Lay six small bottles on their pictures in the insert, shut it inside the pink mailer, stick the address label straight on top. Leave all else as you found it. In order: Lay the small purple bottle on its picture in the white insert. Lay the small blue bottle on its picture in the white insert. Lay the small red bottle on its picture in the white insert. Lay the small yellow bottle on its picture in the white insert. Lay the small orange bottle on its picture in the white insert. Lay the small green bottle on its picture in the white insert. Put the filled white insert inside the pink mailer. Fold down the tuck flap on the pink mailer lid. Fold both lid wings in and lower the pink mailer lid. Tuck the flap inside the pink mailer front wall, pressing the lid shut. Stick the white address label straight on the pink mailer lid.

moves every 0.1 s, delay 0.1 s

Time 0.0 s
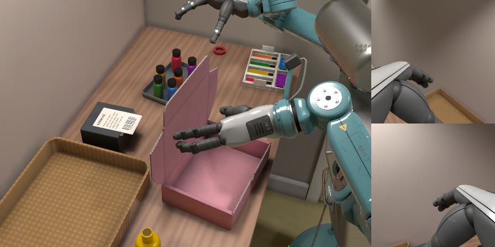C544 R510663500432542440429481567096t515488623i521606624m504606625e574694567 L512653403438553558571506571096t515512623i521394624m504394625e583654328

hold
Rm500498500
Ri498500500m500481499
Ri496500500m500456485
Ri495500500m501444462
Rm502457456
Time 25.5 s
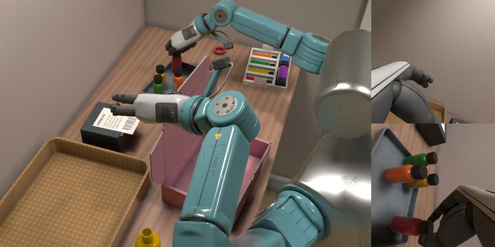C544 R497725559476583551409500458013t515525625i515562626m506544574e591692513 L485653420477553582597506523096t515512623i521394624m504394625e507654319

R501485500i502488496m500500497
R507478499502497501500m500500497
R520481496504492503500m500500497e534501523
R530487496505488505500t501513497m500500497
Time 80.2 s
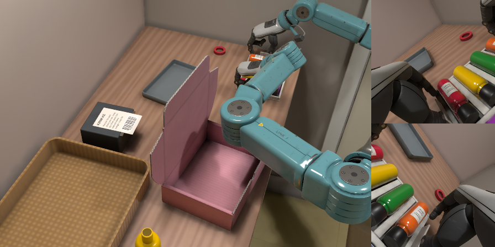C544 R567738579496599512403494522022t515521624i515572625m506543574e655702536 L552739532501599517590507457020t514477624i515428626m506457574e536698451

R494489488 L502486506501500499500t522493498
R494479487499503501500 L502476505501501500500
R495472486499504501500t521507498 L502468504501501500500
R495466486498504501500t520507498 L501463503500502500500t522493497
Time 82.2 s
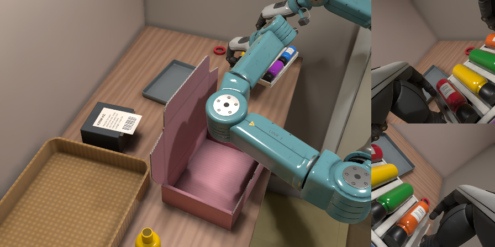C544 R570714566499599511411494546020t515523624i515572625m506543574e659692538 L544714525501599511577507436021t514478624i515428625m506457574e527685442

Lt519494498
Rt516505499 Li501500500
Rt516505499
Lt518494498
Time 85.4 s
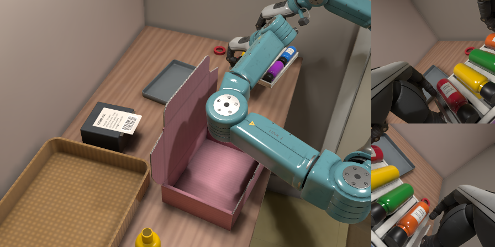C544 R570714566499599511411494546021t514522624i515572625m506543574e659692538 L544714525501599511577507436021t513478625i515428625m506457574e527685442

hold
Lt518494498
hold
hold
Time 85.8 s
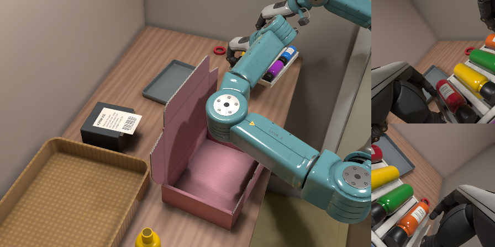C544 R570714566499599511411494546021t514522624i515572625m506543574e659692538 L544714525501599511577507436020t513478624i515428626m506457574e527685442

hold
hold
Rt516506498 Lt518494499
hold
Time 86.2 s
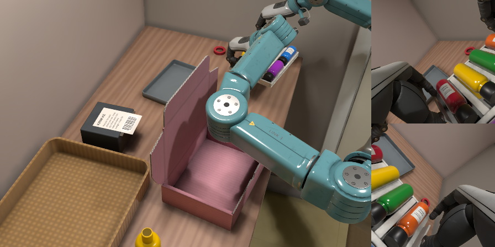C544 R570714566499599511411494546021t514522624i515572625m506543574e659692538 L544714525501599511577507436020t513478624i515428626m506457574e527685442

Li500500499
Rt516505499
hold
hold
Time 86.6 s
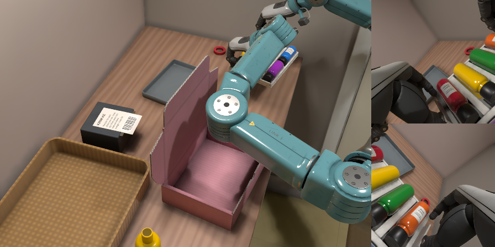C544 R570714566499599511411494546020t514523624i515572625m506543574e659692538 L544714525501599511577507436020t513478624i515428625m506457574e527685442

B498500501
B496501503
Rt516504499 B495501504
Li499500501 B494501504
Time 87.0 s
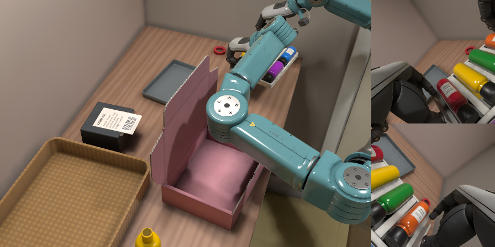C544 R570714565499599511411494546021t514522624i515572625m506543574e659692538 L544714524501599511577507437021t513478624i515428625m506457574e527685441

B493501504
Rt516504500 B491501505
B490501506
B490501507
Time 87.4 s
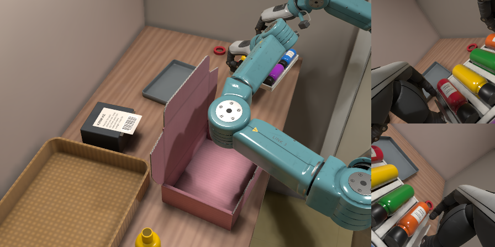C544 R569714561499599511411494545021t514522624i515572625m506543574e659692535 L544714520500599511578507438020t513478624i515428626m506457574e528685436

B490501507
B490502507
B490502506
Lt518495498i501501499 B491501506
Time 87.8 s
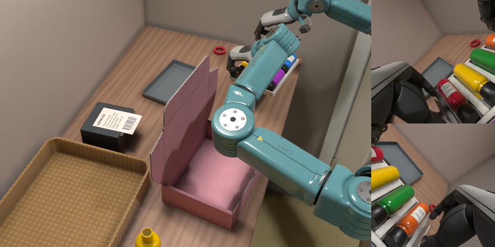C544 R568714556498599511410494543021t514522625i515572625m506543574e658692531 L543714514500599511579507439020t513478624i515428626m506457574e530685430

B491501506
B492501505
Rt517505498 B493501505
B494501504
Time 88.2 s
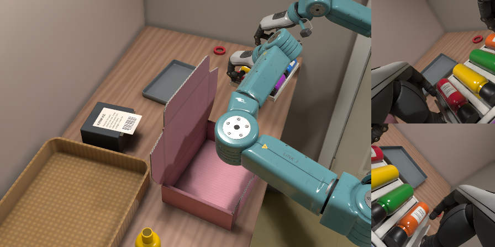C544 R567714551498599511409494541021t514522625i515572625m506543574e658692528 L543714508500599511580507441021t513478624i516429625m506457574e531685424

Lt508496500i500501500 B495501503
Lt504493500i500504500m500500498 B497501502
Rt516505499 Lt504491499i501506499m500500497 B498500501
Lt507492499m500500497 B496500503
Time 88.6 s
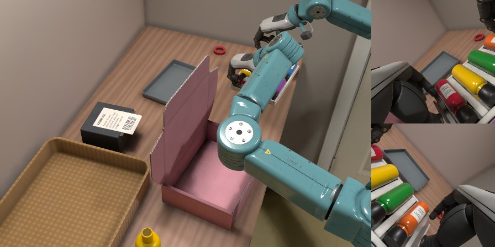C544 R566714547498599510409494540021t516522624i515572625m506543574e657692526 L543714505500599511581507441020t509478624i516430625m506457574e532685421

Lt509502501i499497501m500500502 B485502510
Rt513505499 Lt511503501i499495501m500500502 B470504520
Lt513503501i499495501m500500502 B459505526
Rt513504499 Lt515501501m500500501 B458505527
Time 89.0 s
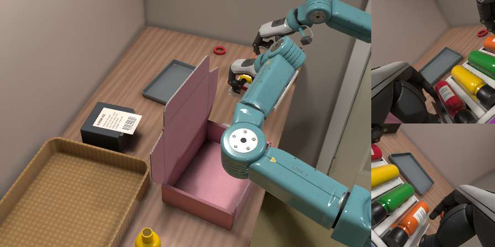C544 R565715539498599510407494538021t516522624i515572625m506543574e657692520 L543715497500599511583506444020t506478623i515430625m506457573e535685412

Lt517500501i500497500 B468504521
Rt512504499 Lt519499501 B484502511
Lt520498501i501497501
Lt521497500 B501501500
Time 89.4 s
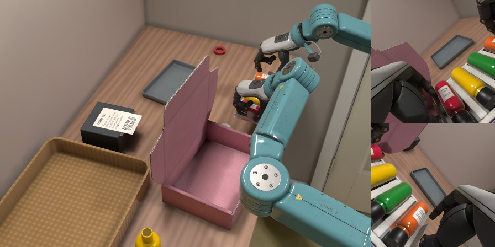C544 R564713520497599511405494532021t516522624i515572625m506543574e656692508 L545714477499599512586507450022t507480624i515429625m506457574e541685392

Rt512503500 Lt521496500 B501503502
Lt522496499 B499504505
Lt522495499i500499500 B497505507
Lt522494499i500501500 B496506507
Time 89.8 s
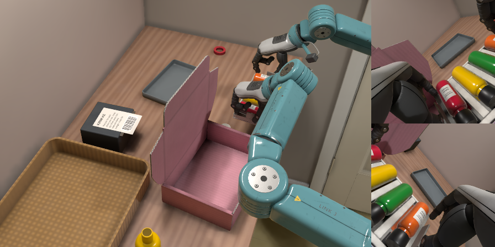C544 R562714520497599510405494531021t514522624i515572625m506543574e655692507 L543714476499599511586507450024t511481624i516426626m506457574e540685391

Li500502499 B496507508
Lt522493498 B496507510
Lt522492498 B496508511
B496509511
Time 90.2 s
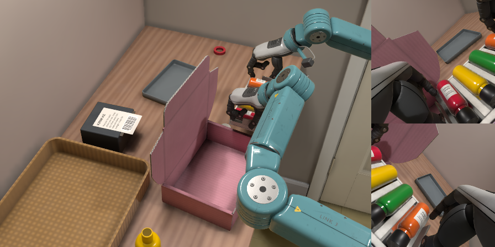C544 R558714514497599510404494529022t513521625i515572625m506543574e651692504 L540714469499599511587507452023t513481625i516428625m506457574e539685384

Lt521492498 B495509511
Rt516505499 Lt521492497 B495509511
Lt521492497 B495509511
B495509512
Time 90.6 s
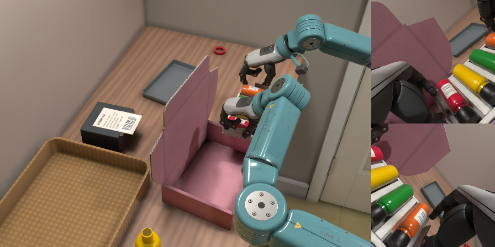C544 R552714506496599510403494525022t513521625i515572625m506543574e645692499 L535714460498599511589507455022t514479624i516428625m506457574e537685375

Lt521493498i499500500 B495509512
B496509511
L504497505t522493498 B496508510
B496507509
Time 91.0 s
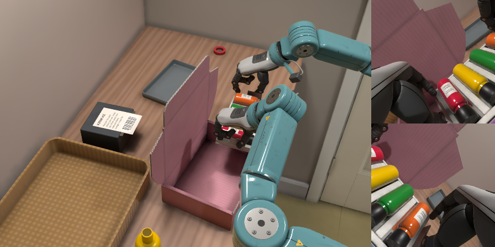C544 R546714497496599510403494522021t513522624i515572625m506543574e639692493 L531714451498599511591507458021t514478624i515428625m506457574e536685366

Rt517505498 B496506508
B497506507
B498505506
Rt517505499 Lt521494498 B498503504
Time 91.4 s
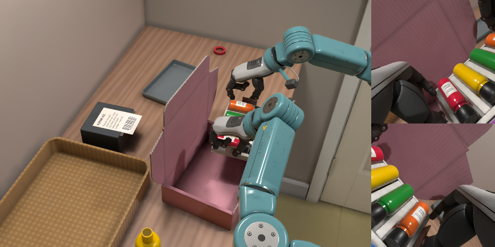C544 R542714491496599510402494519021t513522624i515572625m506543574e635692489 L528714444497599511592507460020t515478624i515428625m506457574e535685359

Lt520494498 B499502503
Rt518505499 Li500501501
B500501502
Lt519494498 B498503504
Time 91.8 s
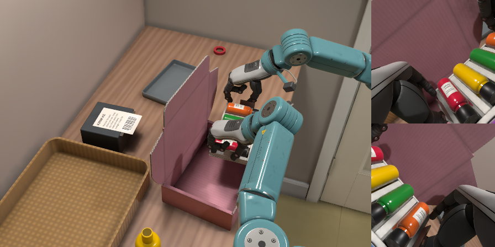C544 R540714488496599510402494518021t513522624i515572625m506543574e634692488 L527714441497599511592507461020t515478624i515428625m506457574e535685357

B497505506
Li500500499 B496507508
Rt519505499 B497506508
Lt518494498 B498504505
